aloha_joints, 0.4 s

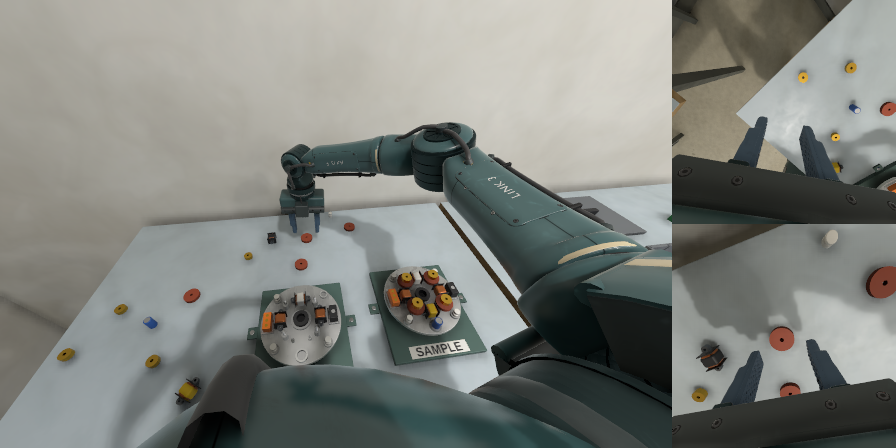R joints 91 16 -110 61 -79 74 -119, 578 -115 850, 0 1 -100, -31 -95 -1, 53. L joints 104 84 -96 108 -86 97 -134, 381 429 980, 0 0 -100, 36 -93 0, 40. Torso joints 366. Base. Camera 107 -29 1299, 69 -26 -68, -35 -94 0
[1.813, 1.460, -1.678, 1.890, -1.504, 1.693, -2.343, 0.37, 1.588, 0.285, -1.912, 1.060, -1.379, 1.283, -2.079, 0.48, 0.366, 0.000, 0.000, 0.000]

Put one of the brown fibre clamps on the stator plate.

[1.813, 1.460, -1.678, 1.891, -1.504, 1.693, -2.343, 0.37, 1.553, 0.264, -1.920, 1.022, -1.396, 1.254, -2.089, 0.48, 0.366, 0.000, 0.000, 0.000]
